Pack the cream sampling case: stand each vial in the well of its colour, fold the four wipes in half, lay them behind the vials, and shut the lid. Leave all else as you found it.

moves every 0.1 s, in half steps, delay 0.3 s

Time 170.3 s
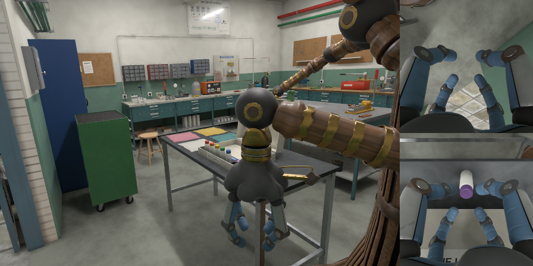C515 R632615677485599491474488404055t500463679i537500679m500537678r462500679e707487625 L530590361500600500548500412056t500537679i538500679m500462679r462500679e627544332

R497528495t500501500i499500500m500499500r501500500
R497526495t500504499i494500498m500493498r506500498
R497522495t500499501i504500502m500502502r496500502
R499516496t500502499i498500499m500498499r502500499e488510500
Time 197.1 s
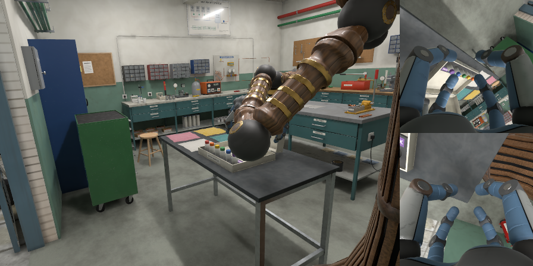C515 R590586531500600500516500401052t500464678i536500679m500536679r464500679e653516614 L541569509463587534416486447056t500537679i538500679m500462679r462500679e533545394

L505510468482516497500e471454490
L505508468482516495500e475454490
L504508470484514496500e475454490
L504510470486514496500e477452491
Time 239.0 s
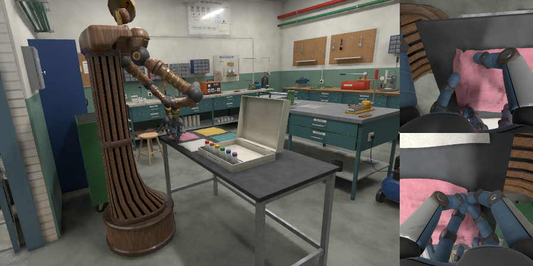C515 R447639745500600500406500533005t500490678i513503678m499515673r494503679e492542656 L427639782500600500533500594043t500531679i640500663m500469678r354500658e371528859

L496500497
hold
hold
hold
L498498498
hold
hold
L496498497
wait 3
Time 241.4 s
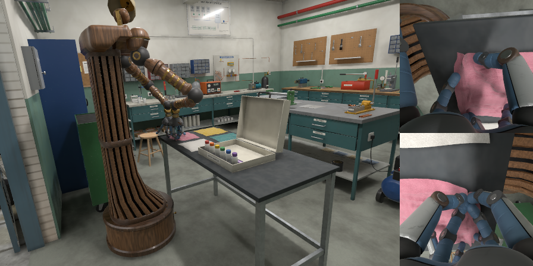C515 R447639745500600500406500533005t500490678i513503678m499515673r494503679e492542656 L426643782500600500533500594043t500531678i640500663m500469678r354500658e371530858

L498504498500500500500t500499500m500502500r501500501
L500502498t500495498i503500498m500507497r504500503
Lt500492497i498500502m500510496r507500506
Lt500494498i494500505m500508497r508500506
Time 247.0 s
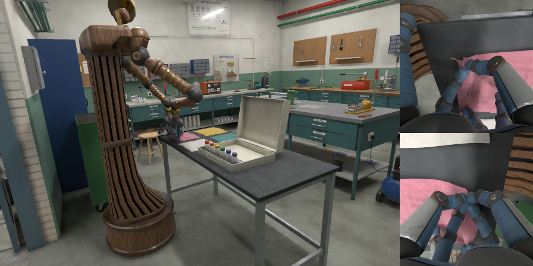C515 R447639745500600500406500533005t500490678i513503678m499515673r494503679e492542656 L427639783500600500533500594000t500512676i616500677m500492673r384500677e371527860

R502494498 L502496502500502500500
R506490499500500502500 L505490505498504502500
R512486500499500504500 L511484508497508504500
R516482500497500506500 L517480511497510506500
R520476501497500506500 L520476515497510506500
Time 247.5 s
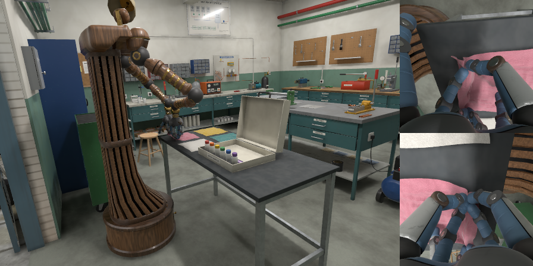C515 R447638745500600500406500533005t500490678i513503678m499515673r494503679e493541656 L427638783500600500534500594000t500512676i616500677m500492673r384500677e371527860

R522474501497500506500 L522474517495512505500
R522474501497500506500 L521472519495514507500
R522474501497500506500 L521474519497514508500
R524476504497500508500t500519488 L524476518495514509500
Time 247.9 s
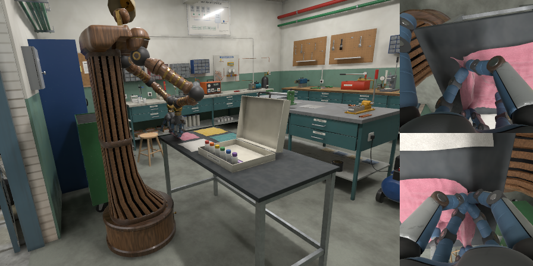C515 R452634746495600498406496533005t500491678i513503678m499515673r494503679e495538655 L432633787495600497542505591000t500512677i616500677m500492673r384500677e376519862

R526476504495500509500 L526480518492514511500
R528478504494500511500 L527482520492514511500
R529482506494500513500 L525484520492516511500
R529484506492500513500 L526486518492516511500
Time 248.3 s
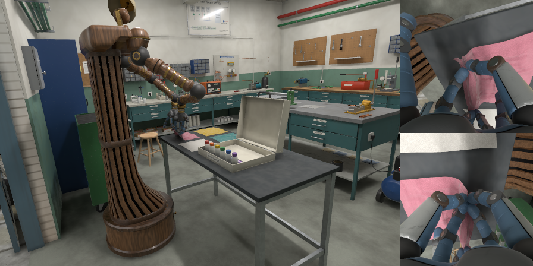C515 R456629747490599496406492533005t500491678i513503678m498515673r494503679e497535655 L436628790489599494550511586000t500512677i616500677m500492673r384500677e380514863

R529486508492500513500 L527488520492516513500
R531490509492500515500 L527492520492516513500
R533496509492500515500 L528496518490514511500
R533500509492500513500 L526502518490514511500
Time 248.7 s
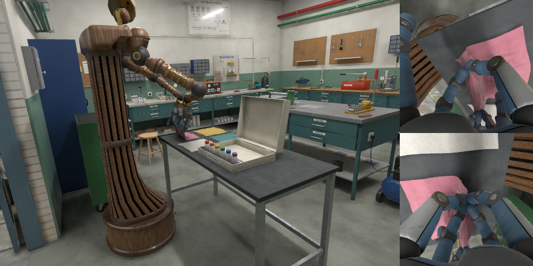C515 R463624750479597491407483534005t500491678i513503678m497516673r494503679e499532657 L443625794478597489560523577000t500512676i616500677m500492673r384500677e388510862

R531506509492498513500 L525506520490516511500
R531510509492498513500 L526510518488516510500
R529512508492500513500 L524514518489514508500
R527514508492500511500 L522514515491514509500
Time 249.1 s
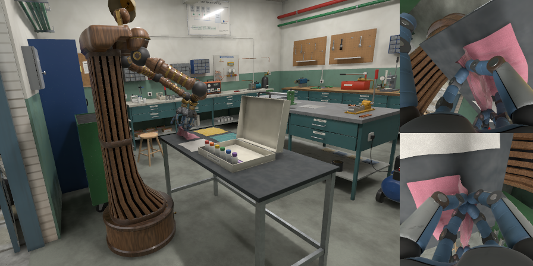C515 R469624752470594486410476535005t500491678i513503678m497516673r494503679e500531660 L449625796469594484565533568000t500511676i616500677m499492673r384500677e392510859

R523512506495498509500 L518510515493512509500
R518510503497498508500 L513508510495510505500e530506478
R510506500497500504500 L507506507497506504500
R504502499 L501502506
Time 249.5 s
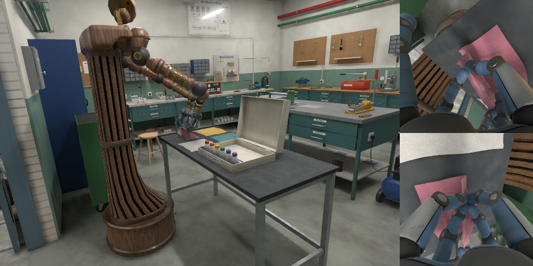C515 R475626755460590481412469536005t500491678i513503678m497516673r494503679e499532667 L454627799461590480570543557000t500511676i616500677m497492674r384500677e398514854

L497502504
hold
hold
hold
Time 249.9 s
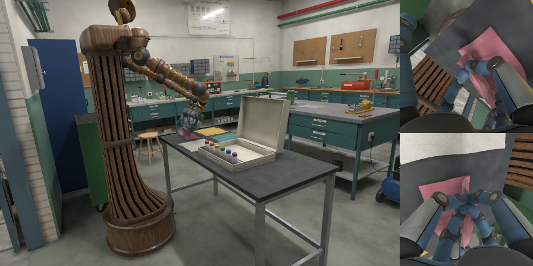C515 R477627756457588481413466537005t500491678i513503678m498516673r494503679e498533670 L456628800458588479571547553000t500511676i616500677m497492674r384500677e402514851

hold
R503504496498498502500 L499502504500502502500
R506506499497498504500 L501506504
R512510502495500505500 L505510505497504506500
R516514504495500505500 L509514507495504507500
R517518509495498507500 L513518508493506507500
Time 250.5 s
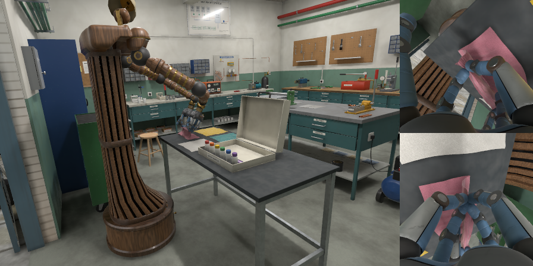C515 R477627756457588480413466537005t500491678i513503678m498516673r494503679e498533671 L457628800457588479571547553000t500511676i616500677m497492674r384500677e403515851

R519518509495498509500 L511520506493506509500
R519518509495500509500e490500555 L511520506493506509500
R519520509495500509500 L513518506493506509500
R521520509495500509500 L514520504495506509500
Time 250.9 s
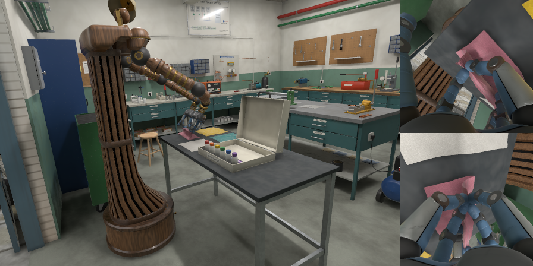C515 R480630758452585477415462538005t500491678i513503678m498515673r494503679e497533677 L459631801453585476570553548000t500511676i616500677m497492674r384500677e407518846

R519522509494500511500 L512520504495504509500
R515520506495498509500 L510516503495502509500
R511516506497498508500 L508514503495502507500
R510510503497500504500 L504510501497502504500
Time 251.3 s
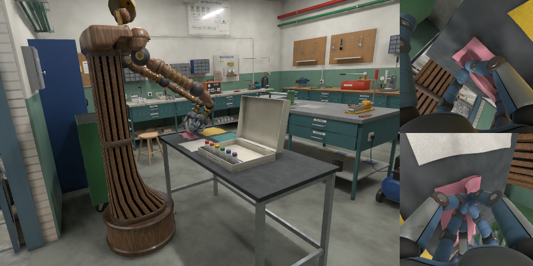C515 R485634760445580474419457539005t500491678i513503678m498515673r494503679e494534688 L463635802445579473568561541000t500511676i616500677m497492674r384500677e414523837

R504506501498500502500 L502508500500502502500
R500502498 L500502500
hold
hold
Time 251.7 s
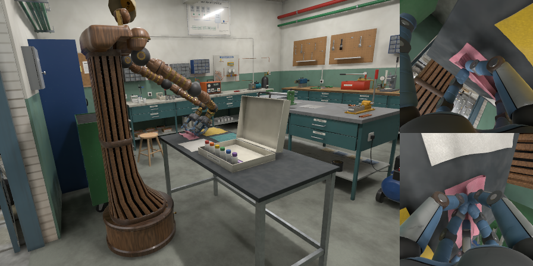C515 R488638762440575471422453541005t500491678i513503678m498515673r494503679e489535700 L465639803440575471565566538000t500511676i616500677m497492674r384500677e419527828

hold
hold
hold
L498498500
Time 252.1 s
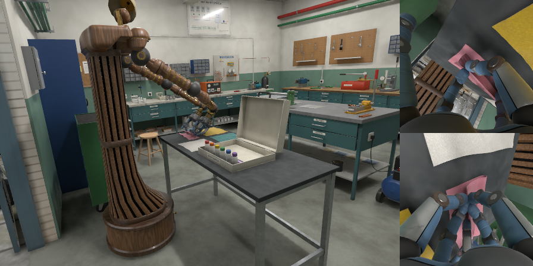C515 R488639762440574471422453541005t500491678i513503678m498515673r494503679e488535701 L465639803440575471565566537000t500511676i616500677m497492674r384500677e420528827

hold
L496498499
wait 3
R500498498 L500498500
R502500498 L504498503
R504500501 L506500503
R504500501 L508502503
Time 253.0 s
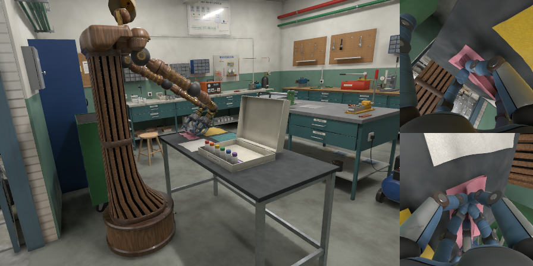C515 R488639762440574471422453541005t500491678i513503678m498515673r494503679e488535701 L465639803440575471565566537000t500511676i616500677m497492674r384500677e420528827

R502500500 L507500505
R500500500 L504498503
L500498500
hold
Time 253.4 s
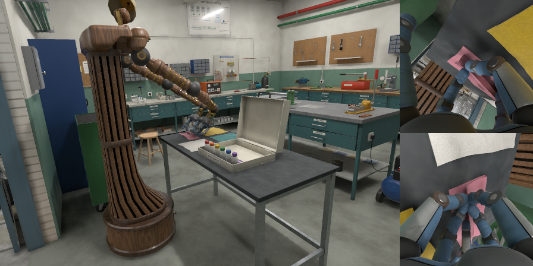C515 R489639763440574471422453541005t500491678i513503678m498515673r494503679e487535703 L467640804440575471565566537000t500511676i616500677m497492674r384500677e422528824

hold
hold
hold
hold
R496494497
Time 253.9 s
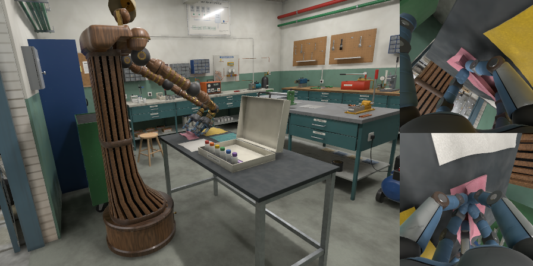C515 R490640763440574471422453541005t500491678i513503678m498515673r494503679e487535705 L468640805440575471565566537000t500511676i616500677m497492674r384500677e423528823

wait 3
Rt500515490i476497484m502486492r525497481 Lt500488492i502500499m503515489r498500499
Rt500502495i491497492m502496498r507497491 Lt500500497i514500493m503502497r486500493
Rt500486501i508497499m502508503r482497501 Lt500512502i521500488m503486504r479500488
Rt500483502i514497502m502513506r478497501 Lt500517503i517500490m503480505
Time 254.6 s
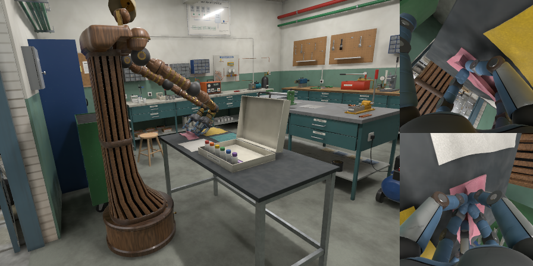C515 R490639763440575471422453541005t500491678i513503678m498515673r494503679e487535704 L468640805440575471565566537000t500511676i616500677m497492674r384500677e423528823

Rt500482502i517498503m501514506r479498502 Lt500516504i516500489m502479506r484500489
Rt500491501i511499503m500508504r488499501 Lt500508502i512500490m500489503r488500490
Rt500497500i504500501m500502501r496500500
hold
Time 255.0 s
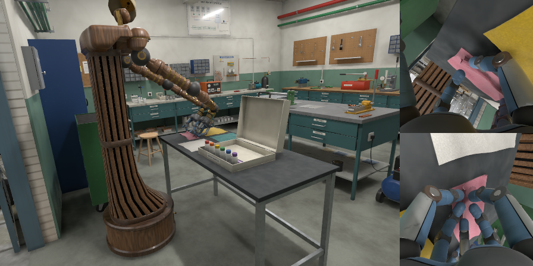C515 R490639763440574471422453541031t500475679i524500678m500526678r476500679e487535704 L468640805440575471565566537030t500526678i637500665m500476678r363500665e423528823

Rt500501500
Lt500502501
hold
hold
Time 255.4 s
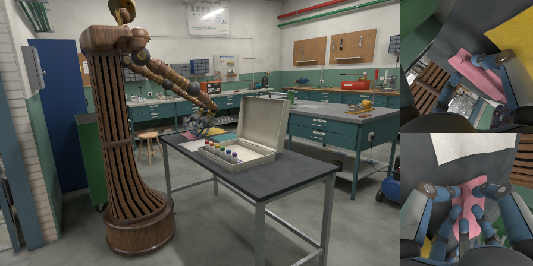C515 R490639763440574471422453541037t500472679i528500679m500528679r472500679e487535704 L468640805440575471565566537035t500527678i645500658m500472679r354500657e423528823

R500494498 L498496500t500503501
R504488499 L502490502
R510480501 L507482507t500503501
R518472505 L513476510t500501500
R521466505502498498500 L514468512t500499500
R520460503505496497500 L514462514500500498500e517478496
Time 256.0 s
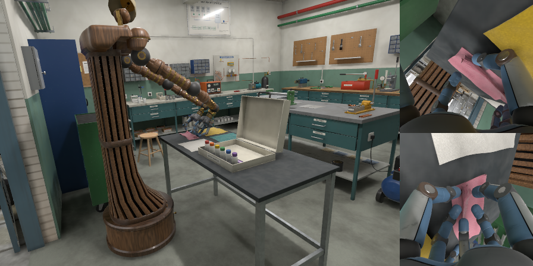C515 R491638763440574471422453541036t500472679i528500679m500528679r472500679e487534704 L468639806440575471565566537038t500529679i646500657m500472679r354500657e423528823

R520458501507492493500 L511460518503498494500e503470521
R518458501510488487500e532472474 L507458519508494487500e482464552
R514458500512486486500e534470465 L503456521511492483500
R514456500514486486500e532472464 L501454520511492483500
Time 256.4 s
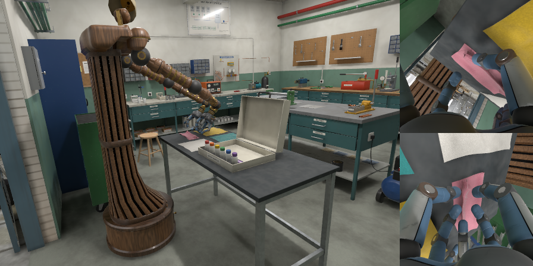C515 R496630765442576471420454538036t500472679i528500679m500528679r472500679e490530703 L472632809441576471566565538037t500528679i646500657m500472679r354500657e425524824

R512458498514486486500 L501456518511492483500
R515458496514486486500 L501456518511494483500
R515458496514484486500 L501458518511494483500
R514458498514484486500 L503458519511492483500
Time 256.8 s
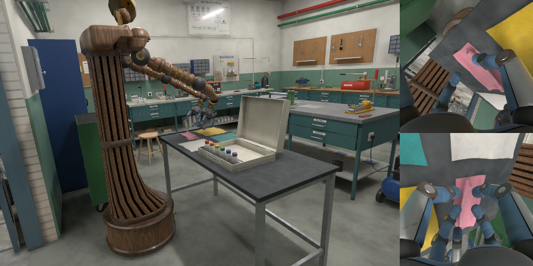C515 R501621765456586474411461523036t500472679i528500679m500528679r472500679e500523690 L474622815454585476571552547037t500528679i646500657m500472679r354500657e415512843

R514458498512486486500 L503458521511492483500e468462536
R514458498512486486500 L501458520511492483500e473460532
R514460498514484486500 L501456518511492483500
R514460498514484486500 L501458518511494483500
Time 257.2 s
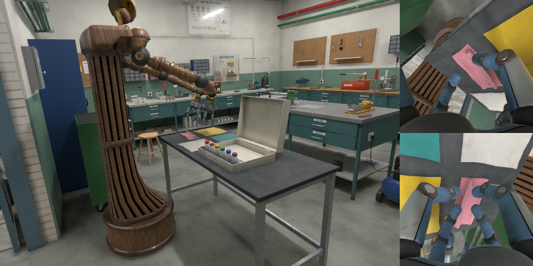C515 R504613765468592478405469510036t500472679i528500679m500528679r472500679e504519683 L475614819465592481574540554037t500528679i646500657m500472679r354500657e408506851

R514458498514486488500e516472476 L501458518511494483500
R517458496514486486500 L503458519511492483500
R515460496512486486500 L503458519511492483500e475466520
R514460498512486486500 L503458519511494483500e475466518
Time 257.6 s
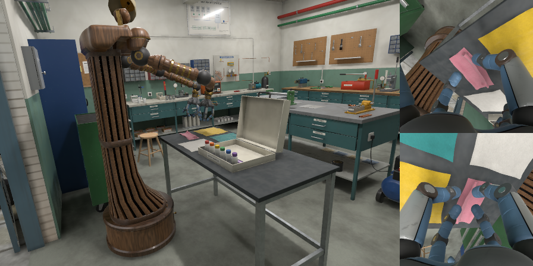C515 R508605766480597485402479496036t500472679i528500679m500528679r472500679e508513676 L477606824478597487575525561037t500528679i646500657m500472679r354500657e400497859

R515462496514486486500 L501460518511494483500e475472517
R512464498512486488500 L500464516508494485500e480476513
R510472498509490491500 L502470512508494489500
R506480499507492493500 L501480508505496493500
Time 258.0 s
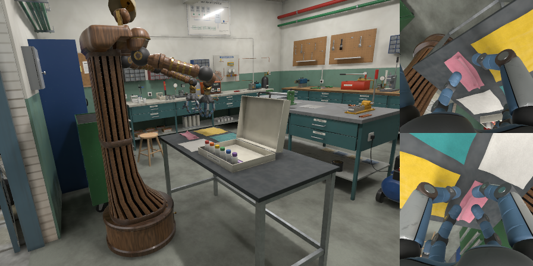C515 R513596766493600494402492483036t500472679i528500679m500528679r472500679e511506668 L478597828492600495574510567037t500528679i646500657m500472679r354500657e393489865

R505488497 L501488504503498494500
R500494498502498498500 L500494500
hold
hold
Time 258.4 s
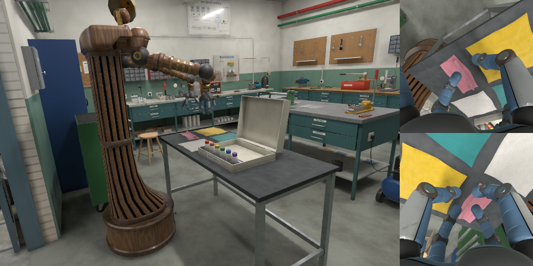C515 R515591766500600500403500475036t500472679i528500679m500528679r472500679e512503663 L479591832500600500572501570037t500528679i646500657m500472679r354500657e388484868

R498498498
R500498498500504500500 L500498498500498500500
R502496500500508500500 L502496500500492500500
R505496505500514500500 L508494501502486500500
R511494510500520500500 L514494502502480500500
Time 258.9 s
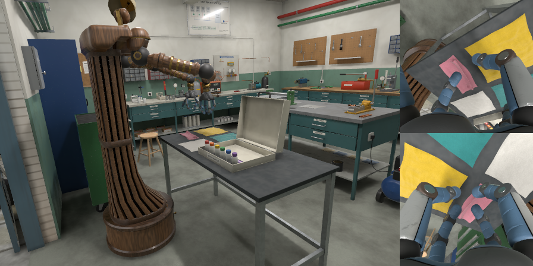C515 R515590766500600500403500475036t500472679i528500679m500528679r472500679e512503662 L479591832500600500572500570037t500528679i646500657m500472679r354500657e388483868

R515494510500526500500 L518494503500474500500
R516492513500530500500 L520492503500470500500
R516492515500532500500 L522492503500468500500e522504489
R516492515500534500500 L524492504500468500500e522502489
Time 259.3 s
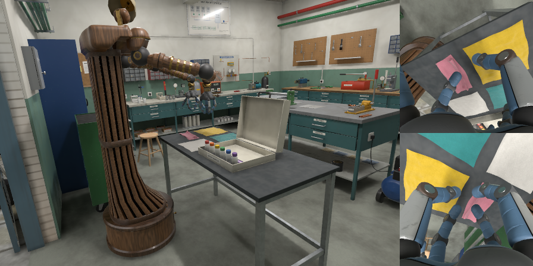C515 R517590767500600500401500485036t500472679i528500679m500528679r472500679e512503664 L481590832500600500564500577037t500528679i646500657m500472679r354500657e389484867

R516492513500534498500 L523490506500468498500e522506489
R516492513500532498500 L522490503500468498500e522506489
R518492513500532500500 L521492505500466500500e524504487
R516492515500532500500 L522492503500466500500
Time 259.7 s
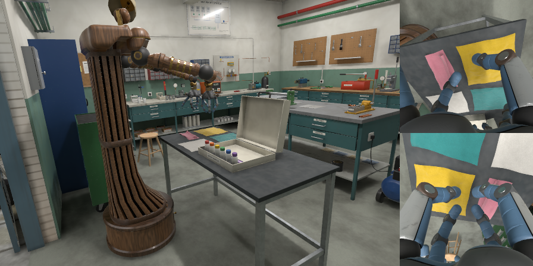C515 R521588771500600500401500510036t500472679i528500679m500528679r472500679e512504667 L486589833500600500544500590037t500528679i646500657m500472679r354500657e393484866

R516490515500532500500e498496524 L524492504500468500500
R516492513500532500500e498496524 L524492504500468500500
R518492513500534498500e496500524 L522490503502468500500
R518492515500534498500e494502523 L521490505502468498500
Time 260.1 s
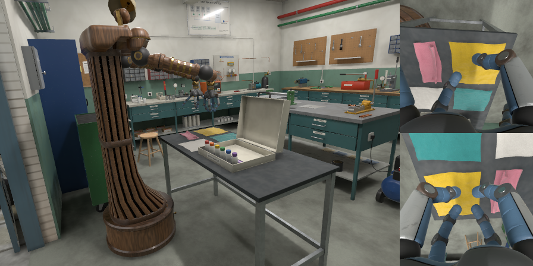C515 R526587775500600500407500538036t500472679i528500679m500528679r472500679e511504672 L492588835500600500516500599037t500528679i646500657m500472679r354500657e397485863

R516492515502532500500e496502526 L521492505500468498500
R516492513500532500500 L521492505500468500500
R516492513500532498500 L522492503500468500500
R516490515500532498500 L524492502500468498500
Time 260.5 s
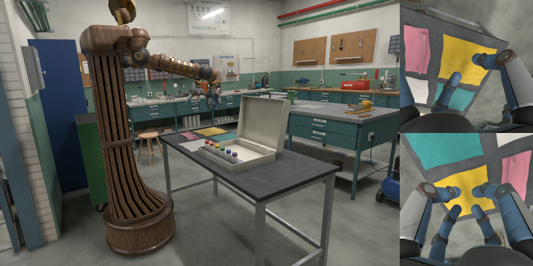C515 R530585778500600500420500560036t500472679i528500679m500528679r472500679e511504676 L498586837500600500491500600037t500528679i646500657m500472679r354500657e401485861

R516492513500532500500 L520492503500470500500
R514492512500528500500 L518492503500472500500e525500483
R511494508502522500500 L516494502500476498500
R507494505502516498500 L510494501502484498500
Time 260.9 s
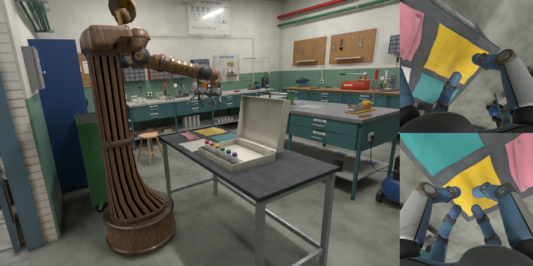C515 R534584781500600500435500576036t500472679i528500679m500528679r472500679e510504679 L503585838500600500469500595037t500528679i646500657m500472679r354500657e404486859

R502496502500510498500 L504496499502492500500
hold
hold
L498498500500500500500
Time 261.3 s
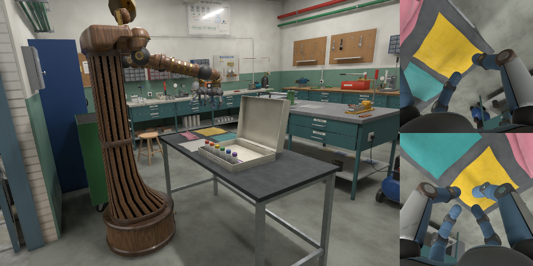C515 R537583783500600500450500587036t500472679i528500679m500528679r472500679e510504682 L506584839500600500452500588037t500528679i646500657m500472679r354500657e406485858

hold
L498498498
hold
hold
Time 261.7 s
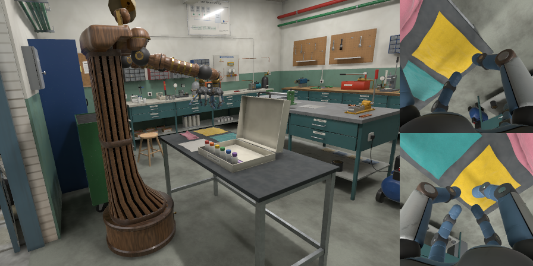C515 R537583784500600500451500587036t500472679i528500679m500528679r472500679e510504682 L507584839500600500451500587037t500528679i646500657m500472679r354500657e407485857

L499498496
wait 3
Rt500496501i506500502m500504501r494500502
Rt500477506i533500508m500523506r466500508
Rt500449507i577500502m500553506r423500502
Rt500439503i597500485m500569501r403500486
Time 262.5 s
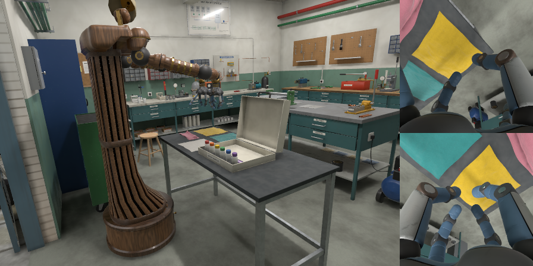C515 R537583784500600500451500587036t500472679i528500679m500528679r472500679e510504682 L507584838500600500451500587037t500528679i646500657m500472679r354500657e407485857

Rt500445495i586500471m500561494r414500472
Rt500464492
Rt500481494r477500484
Rt500492497i508500493r492500493
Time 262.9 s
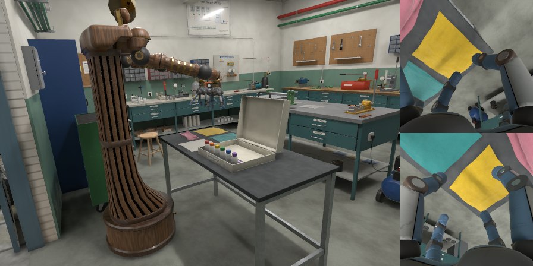C515 R537583784500600500451500587126t500426687i594500685m500572687r406500685e510504682 L507584838500600500451500587037t500528679i646500657m500472679r354500657e407485857

Ri504500497
hold
Rr497500497 B502500500
B509500500
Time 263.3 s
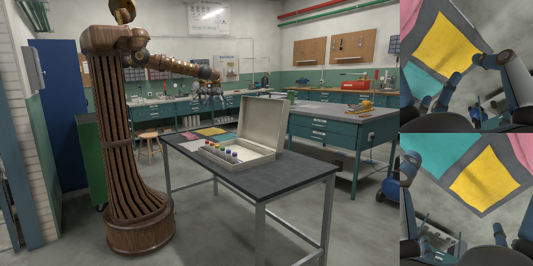C515 R537583784500600500451500587195t500391679i644500659m500609679r355500658e510504682 L507584838500600500451500587037t500528679i646500657m500472679r354500657e407485857

R500500498 B518500500
B524500500
B524500500
B520500500
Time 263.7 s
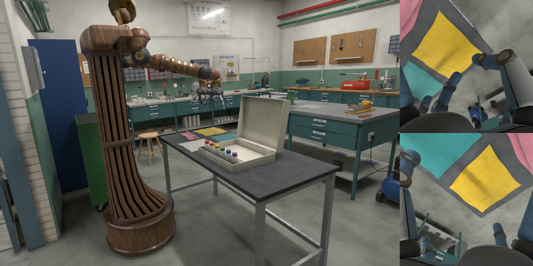C515 R538582784501600500451500587195t500390679i647500657m500609679r357500660e511504683 L507583839500600500451500587037t500528679i646500657m500472679r354500657e409485858

B511500500
L489488494500500498500
L487488492
hold
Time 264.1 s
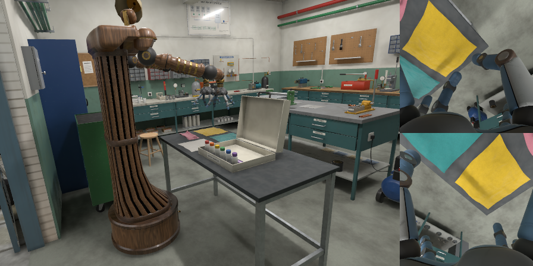C515 R548584790500600500451500587195t500390679i646500657m500609679r356500660e519504688 L518585845499600500451500587037t500528679i646500657m500472679r354500657e417485863

hold
hold
hold
L500500498
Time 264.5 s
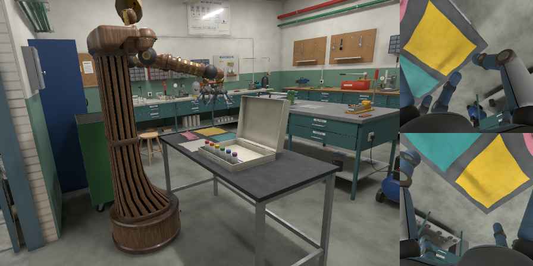C515 R546582789501600500451500587195t500390679i646500657m500609679r356500660e520504687 L516583844501600500451500587037t500528679i646500657m500472679r354500657e417485864

hold
hold
hold
R498502498 L498502498
